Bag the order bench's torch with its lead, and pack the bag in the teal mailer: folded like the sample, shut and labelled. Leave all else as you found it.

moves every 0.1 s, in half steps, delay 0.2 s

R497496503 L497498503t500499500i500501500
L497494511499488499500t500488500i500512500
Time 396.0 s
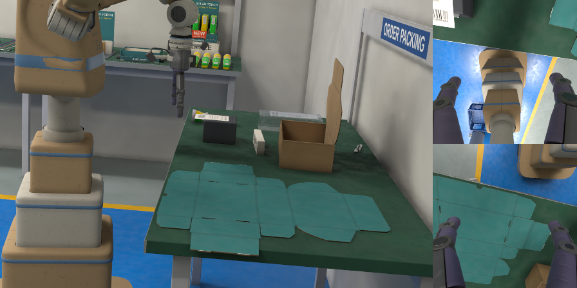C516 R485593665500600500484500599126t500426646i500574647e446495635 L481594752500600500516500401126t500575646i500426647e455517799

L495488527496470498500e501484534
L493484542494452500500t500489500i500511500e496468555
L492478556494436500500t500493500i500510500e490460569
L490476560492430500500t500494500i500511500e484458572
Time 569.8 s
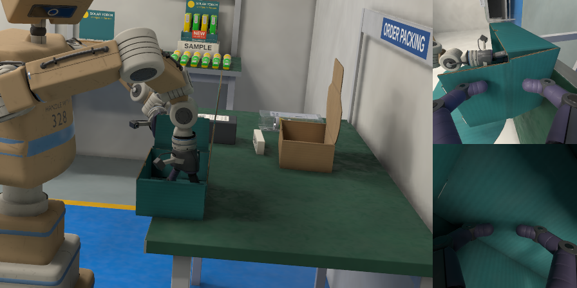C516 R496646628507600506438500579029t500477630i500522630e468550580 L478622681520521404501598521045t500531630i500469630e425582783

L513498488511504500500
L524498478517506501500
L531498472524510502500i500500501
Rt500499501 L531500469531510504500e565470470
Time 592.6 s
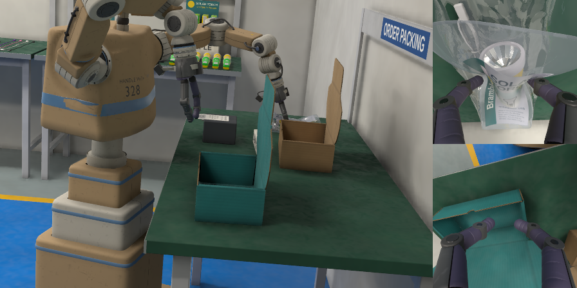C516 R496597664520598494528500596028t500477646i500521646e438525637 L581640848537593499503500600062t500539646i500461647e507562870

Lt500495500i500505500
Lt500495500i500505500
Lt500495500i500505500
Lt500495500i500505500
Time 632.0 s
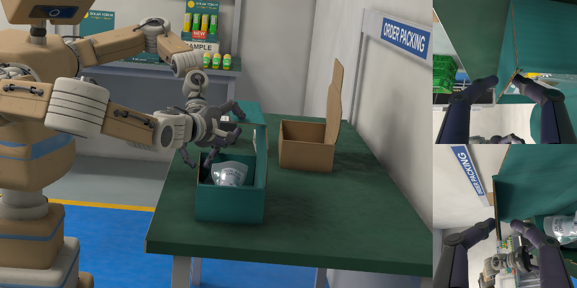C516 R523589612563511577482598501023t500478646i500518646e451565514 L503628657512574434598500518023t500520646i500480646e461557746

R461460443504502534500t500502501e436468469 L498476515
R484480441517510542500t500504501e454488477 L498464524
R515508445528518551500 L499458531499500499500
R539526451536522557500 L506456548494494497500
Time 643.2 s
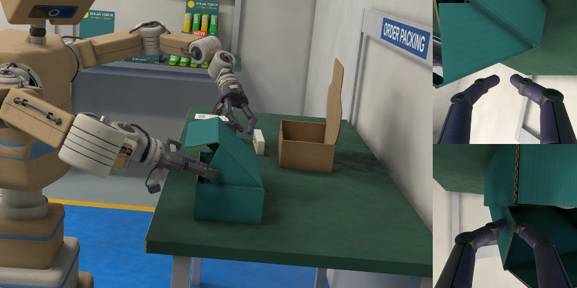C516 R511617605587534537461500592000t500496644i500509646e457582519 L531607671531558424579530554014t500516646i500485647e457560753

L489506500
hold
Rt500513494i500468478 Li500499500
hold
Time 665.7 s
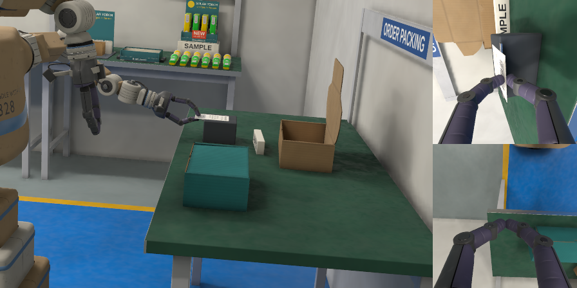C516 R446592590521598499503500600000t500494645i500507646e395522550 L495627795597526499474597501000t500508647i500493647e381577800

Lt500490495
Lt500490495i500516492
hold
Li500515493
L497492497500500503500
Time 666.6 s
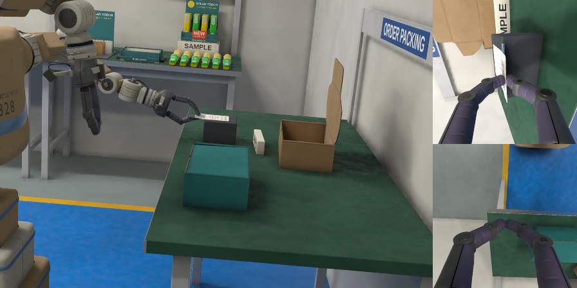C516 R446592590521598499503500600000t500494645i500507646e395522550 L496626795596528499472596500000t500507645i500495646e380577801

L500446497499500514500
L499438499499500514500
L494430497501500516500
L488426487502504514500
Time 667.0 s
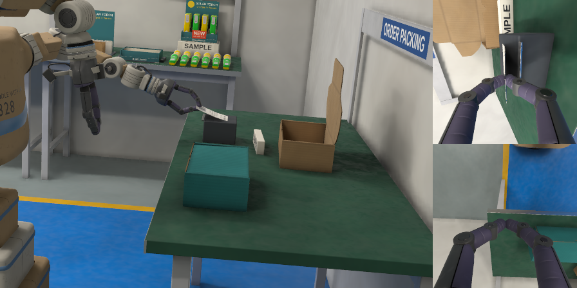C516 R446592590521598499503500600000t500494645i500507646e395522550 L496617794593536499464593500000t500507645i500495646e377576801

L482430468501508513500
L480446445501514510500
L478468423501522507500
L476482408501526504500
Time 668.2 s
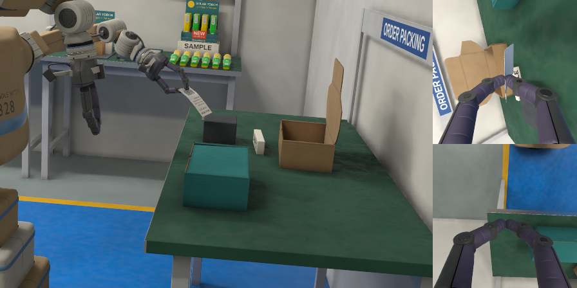C516 R446592590521598499503500600000t500494645i500507646e395521550 L485597752581549466455587520000t500507645i500495646e380570801

L477488404500528500500
L477488404500526500500
L477490404500526503500
L477490407500526503500
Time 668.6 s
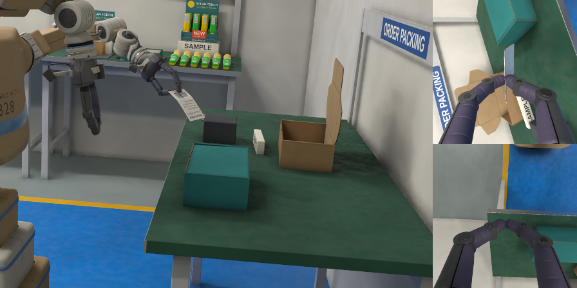C516 R446592590521598499503500600000t500494645i500507646e395521550 L481595732572549451460587528000t500507645i500495646e386566799

L478488408500526500500
L480490416500524500500e544470474
L483492429500520500500
L488492454500512500500
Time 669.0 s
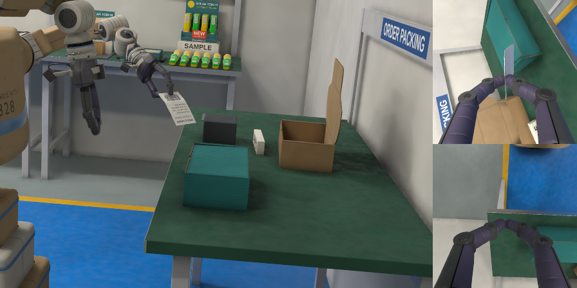C516 R446592590521598499503500600000t500494645i500507646e395521550 L476594711561550439465587536000t500507645i500495646e395561795

L492494480500506500500
hold
hold
hold
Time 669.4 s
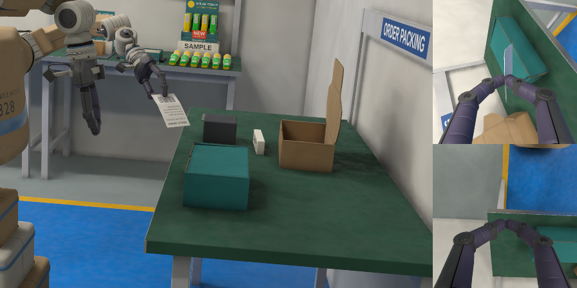C516 R446592590521598499503500600000t500494645i500507646e395521550 L474593700554550433469586539000t500507645i500495646e401557791

hold
hold
L500498500
Rt500501499
L497498500
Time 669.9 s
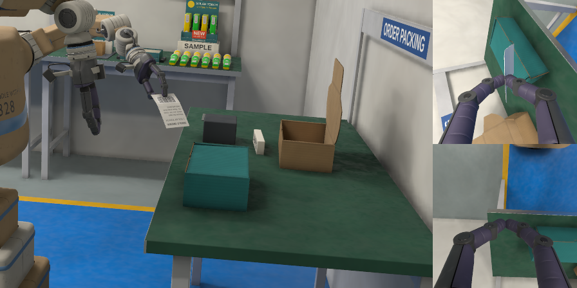C516 R446592590521598499503500600000t500494645i500507646e395521550 L474593700554550433469586539000t500507645i500495646e401557791

hold
Ri500497499
hold
L499498499 B506501500
B515503499
Rt500502500 B525505498
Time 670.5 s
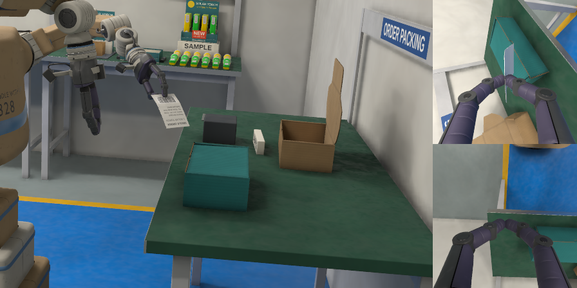C516 R446592590521598499503500600000t500493645i500507646e395521550 L474593700554550433469586539000t500507645i500495646e401557791

B533507498
Lt500492496i500515492 B537508498
B540508498
Rt500502499 B539508498
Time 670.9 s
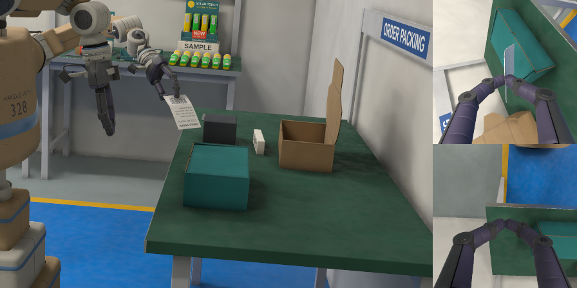C516 R456592591521598499503500600000t500493645i500507646e404522552 L484593701554550432469586539000t500507645i500495646e412557792

B535507498
B527505499
Rt500502499 B518504499
B508502500
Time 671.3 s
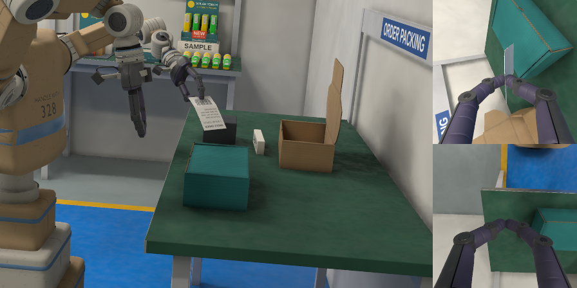C516 R472592593521598499504500600000t500493645i500507646e420521554 L501593704553550432469586540000t500507645i500495646e429557795

hold
hold
hold
hold
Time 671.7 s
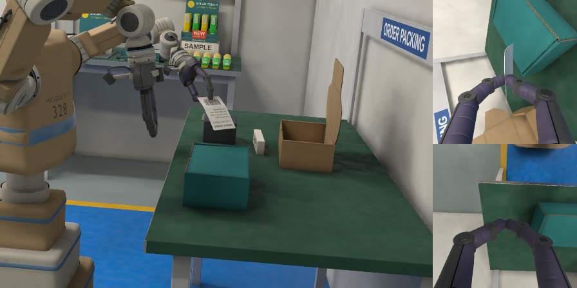C516 R477592594521598499504500600000t500494645i500507646e424521555 L505593704554550432469587540000t500507645i500495646e433557796

hold
hold
hold
R515502516501486499500 L505498476500514500500
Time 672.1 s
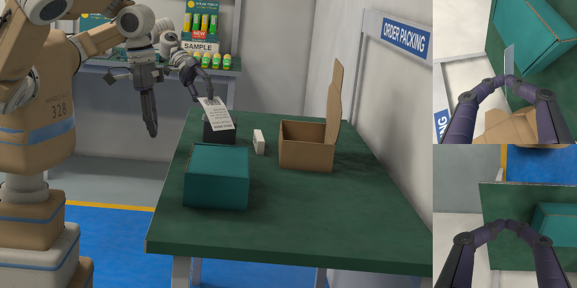C516 R477592594521598499504500600000t500494645i500507646e425521555 L505593704553550432469586540000t500507645i500495646e433557796

R534510537503470494500 L515500448503528500500
R550516552505456493500 L524502426504540502500
R560518562505446493500 L526502411504548502500
R564518569505442490500 L528502404504554502500
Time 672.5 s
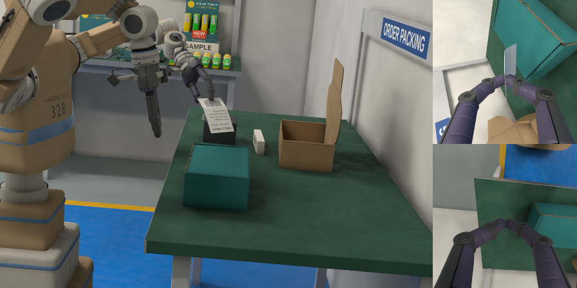C516 R480593598522598502493499600000t500494645i500507646e427522557 L507593699546551427473586543000t500507645i500495646e438556793

R562516568506442489500 L525502406504552502500e581486393
R564516569507440490500 L525508409506550500500e576490379
R565518568506442492500 L522516420506542500500e563502380
R565518568506444489500 L512530451503526500500
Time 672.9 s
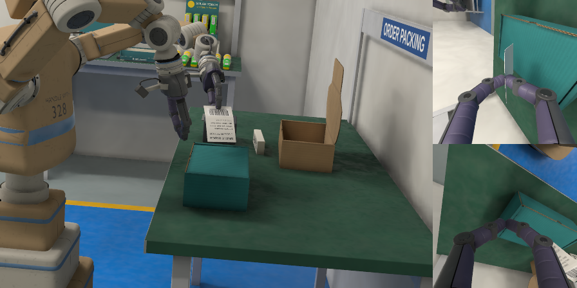C516 R494597613524596515453498588000t500494645i500507646e437525563 L512595679515554417490584553000t500507645i500495646e456553774

R562518568506444489500 L504544480504510499500
R554514562505450490500 L500546497
R540508547505462493500i500496498 L498542504503500500500
R520504525503478494500 L497536508
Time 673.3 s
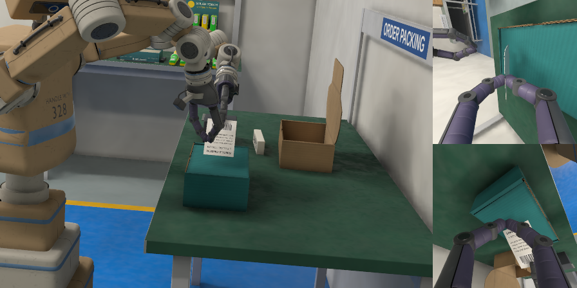C516 R509602628519594528421498561000t500494645i500507646e448530575 L516602667497558418502582558000t500507645i500495646e465555756

R504500507 L497530511
L497526511
L498526510
L498522510
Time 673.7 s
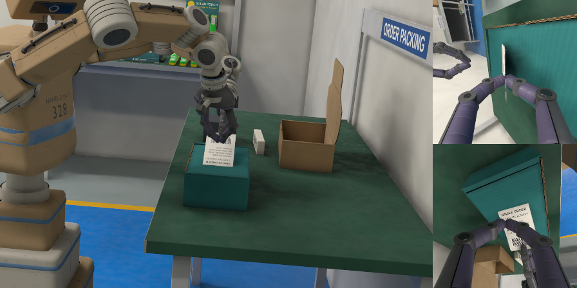C516 R514604634517593533411500545000t500493645i500507646e452533581 L516610669496559419502581558000t500507645i500495646e466559757

L500516508
Ri500497499 L498508504
hold
hold
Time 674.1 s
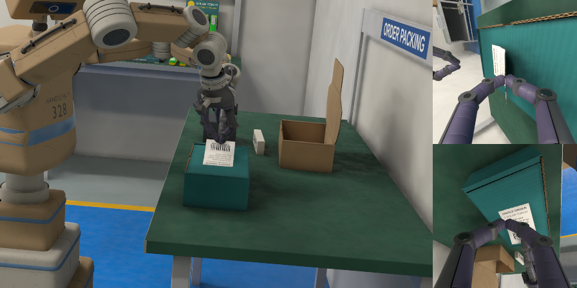C516 R514604634517593533411500545000t500493645i500507646e452533581 L516616671497558419502581558000t500507645i500495646e466562758

hold
R498512518 Lt500496498i500508496
R500526538 Lt500499500i500501500
R500538557e521522541 Lt500502500i500498500
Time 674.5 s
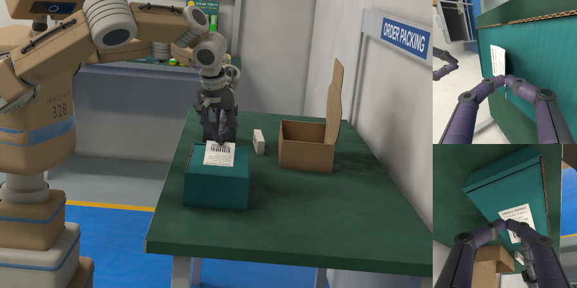C516 R514604634517593533411500545000t500493645i500507646e452533581 L516616671497559419502581558000t500507645i500495646e466562758

R500546565501500499500e524528546 Lt500504500i500496500
R499550561e525534545 Lt500511500i500488500
R499546550 Lt500513500
R499536528 Lt500512500
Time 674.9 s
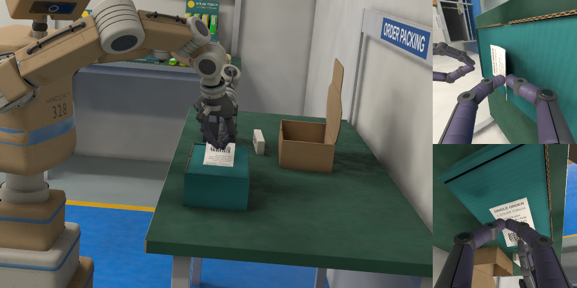C516 R515612646517593533411500545000t500493645i500507646e456537588 L516616671497559419502581559000t500509645i500493646e466562758

R495528510 Lt500508500
R494520500
R497514497 Lt500502501
R497514497t500506498i500491496
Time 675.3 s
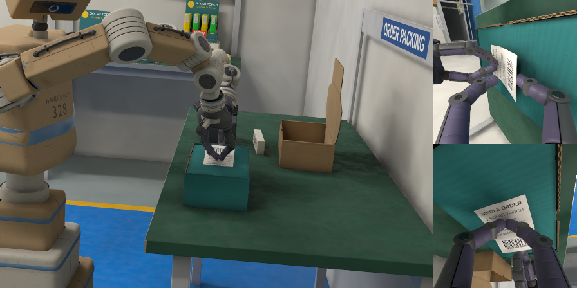C516 R515621653517593534411500545000t500493645i500507646e459543593 L516616671497558419502581558023t500523645i500483646e466562758

Rt500511496i500485493 Lt500499501
Ri500484493 Lt500498500
R496514498500500503500 Lt500497500
R496514498t500510496 Lt500497500
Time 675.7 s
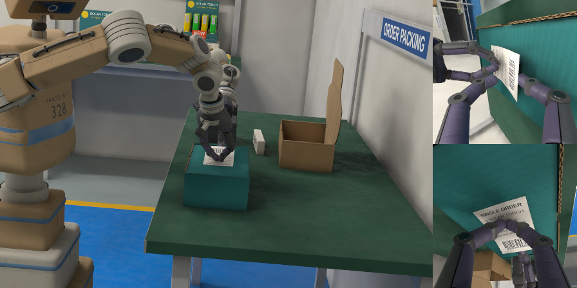C516 R515621653518592534411501545000t500494644i500506645e459543592 L516616671497558419502581558026t500525646i500482646e466562758

Lt500497500
Rt500510496 Lt500497500
Rt500511496i500483493 L497496503
L498496507
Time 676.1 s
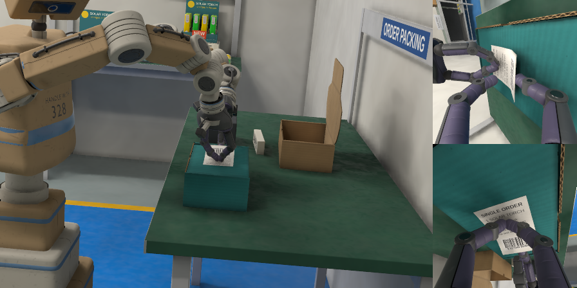C516 R515621653518592535411500546000t500495644i500507646e459543592 L516616671497559419502581559022t500521646i500482646e467562758

L498496507
hold
L498496507
hold
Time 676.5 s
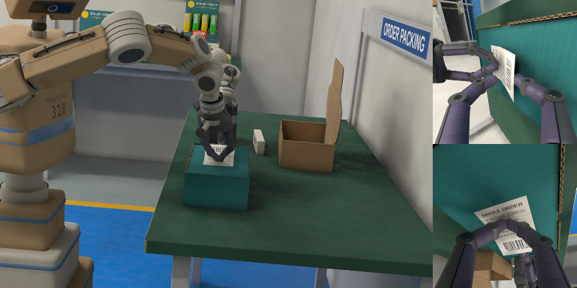C516 R515621653518592535411500546000t500496645i500507646e459543592 L516616672496558419502581558021t500519646i500482646e466562758

hold
L500496506t500500499
hold
hold
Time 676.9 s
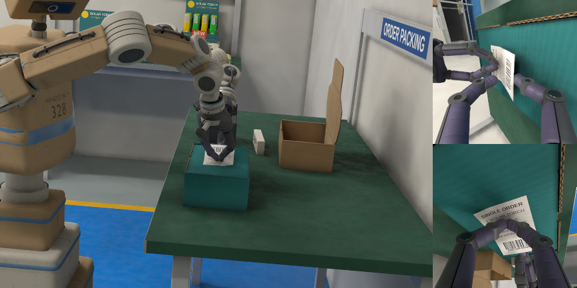C516 R515621653518592535411500546000t500496645i500507646e459543592 L516616672496558419502581558021t500520647i500482646e466562759

L500496506
hold
hold
L498496504
Lt500499499
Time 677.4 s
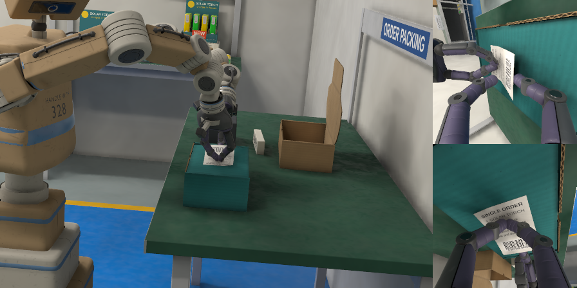C516 R515621653518592535411500545000t500496645i500507646e459543592 L516616673496558419502581558021t500520646i500482646e466562759

hold
L499496501t500499500
R495514494 L498494510
R495514488 L499490523
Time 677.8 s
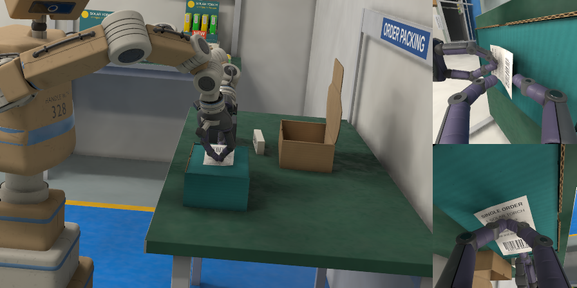C516 R515621653518592535411500546000t500496645i500507646e459543592 L516616673497558419502581558020t500519645i500482646e466562759

R494514481 L500480541501500499500
R494512476 L499466555504500499500
R494512470 L500450565510500499500
R495510474 L497440571513500499500
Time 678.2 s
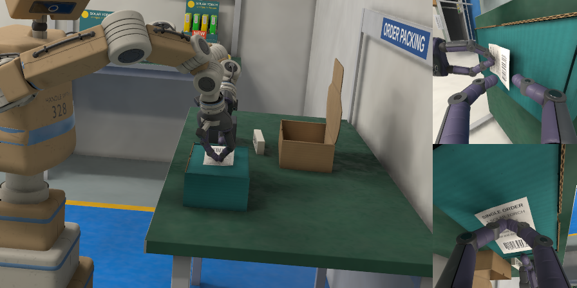C516 R515621652518592535411500545000t500496645i500507646e459543591 L516613681497559419502581559020t500519646i500482646e464560762

R497510494500502500500 L488438576521500497500
R496512517503500497500 L475440580531498496500e457416510
R497512532507500496500 L456450573541496492500e447410505
R497512538509500498500 L440462571550496487500e445420505
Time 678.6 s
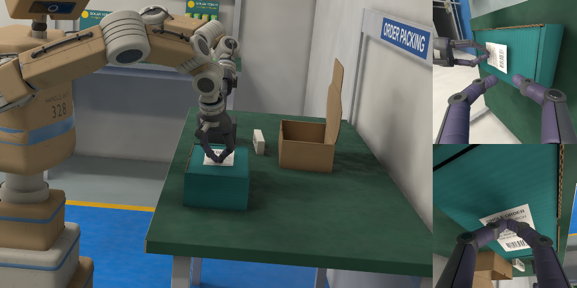C516 R515621650519592536411500546000t500496645i500507646e459543588 L515601697499569427503573569020t500519646i500482646e458550768

R495512539510500496500 L429470571557496485500e443428500
R495512539510500496500 L426474568559494487500e448438494
R495512539510498496500 L425476566560494486500e457448488
R497512541510498496500 L428476563557496485500e460450483
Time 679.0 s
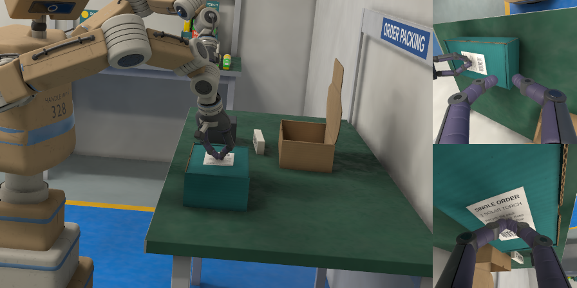C516 R515621657522588542411500546000t500496645i500507646e460545589 L502594713509589456506544590020t500519646i500482646e446533771

R498512540509500495500 L438480554551496488500
R497512538509500495500 L452486542539496492500
R497510532509500498500 L472490523523498495500
R496510525507500499500
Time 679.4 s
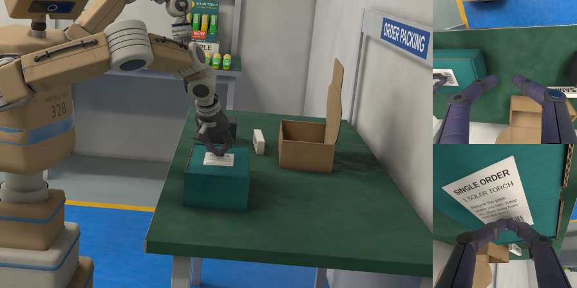C516 R515621666525584548411501546000t500496645i500507646e461547591 L489590726520598492504507600020t500519646i500482646e435522770

R498510515 L499498501
hold
hold
hold
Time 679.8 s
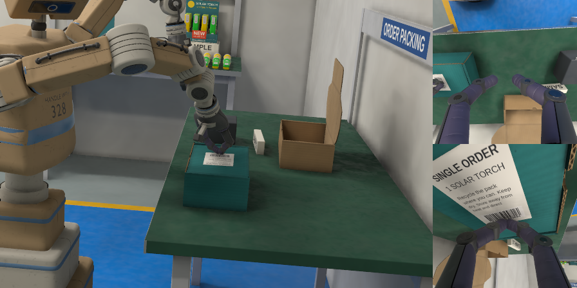C516 R515621670526582551411500546000t500496645i500507646e462549592 L487590728521598499504500600020t500519646i500482646e433520768

R496494496499498501500t500507496i500485493 Lt500505500i500495500
R495474486494500503500t500497499i500497497
R495448474493502504500t500485501i500511500
R489434461493506504500t500485500i500516500
R474438439493518507500t500485501e471448472
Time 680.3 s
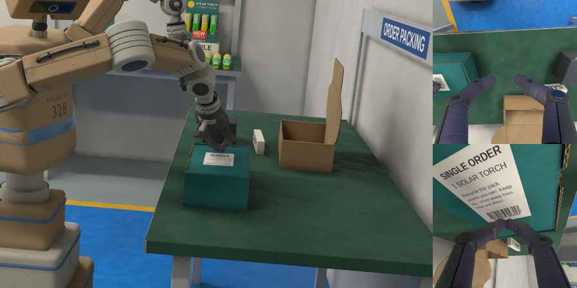C516 R515618668525583549411500546000t500493645i500507646e461547592 L487590729521598499504500600028t500523646i500478647e433520768

R461450419491530511500
R449462409491538514500
R445466401491544514500
R443470400491546514500
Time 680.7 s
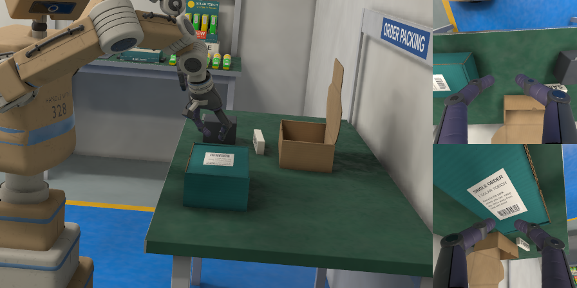C516 R509606654527587540420498560028t500477646i500522646e455537585 L487590729521598499504501600029t500523646i500477647e433520768

R442472398492546515500
R442472401492546515500e453472451
R442472398491548514500e449472457
R442472398491548514500e452476460
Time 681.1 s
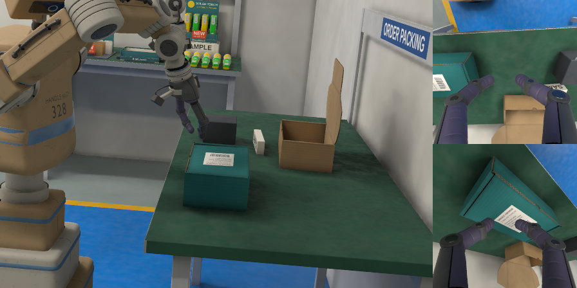C516 R498600632530592526444495583030t500477646i500523646e446530571 L487590728521598499504501600029t500523646i500477647e433520768

R443472403492546515500e455482463
R445472401492546515500e455484468
R445472401491546514500e449480474
R452476419492538512500e454478485
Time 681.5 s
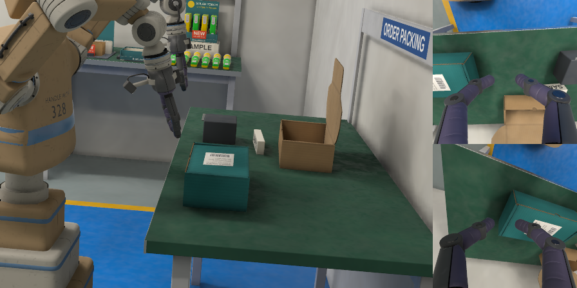C516 R486594610527596511477496597030t500477646i500523646e435525561 L487590728521598499504500600029t500523646i500477647e433520768

R462480438494530511500e466484493
R477488464495518507500
hold
hold
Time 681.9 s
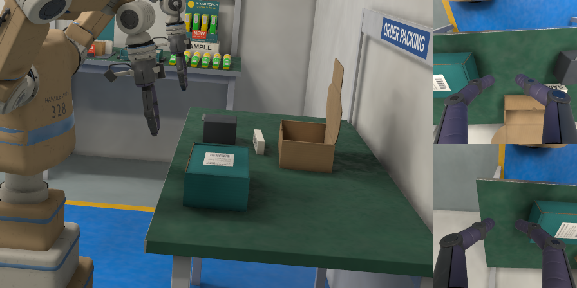C516 R477590594522598501503499600030t500477646i500523646e424521555 L487590728521598499504500600029t500523646i500477647e433520768

hold
R497498500
hold
hold
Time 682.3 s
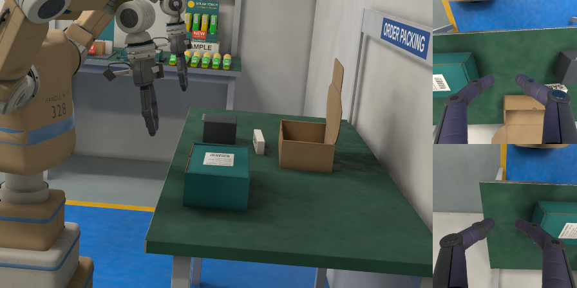C516 R477590594521598499504500600030t500477646i500523646e424521555 L487590728521598499504500600029t500523646i500477647e433520768

hold
hold
hold
hold
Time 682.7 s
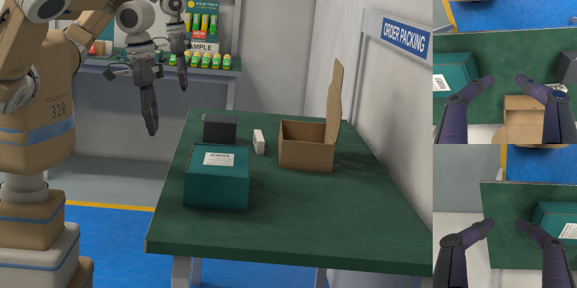C516 R477590594521598499504500600030t500477646i500523646e424521555 L487590728521598499504500600029t500523646i500477647e433520768

hold
hold
hold
hold
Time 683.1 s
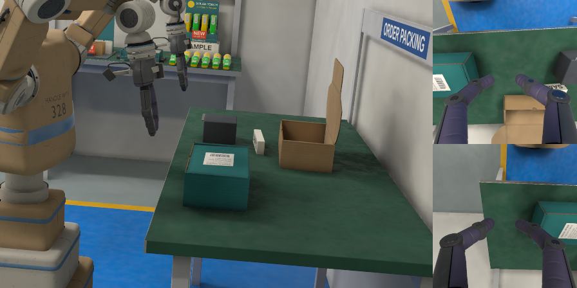C516 R477590594521598499504500600030t500477646i500523646e424521555 L487590728521598499504500600029t500523646i500477647e433520768

done
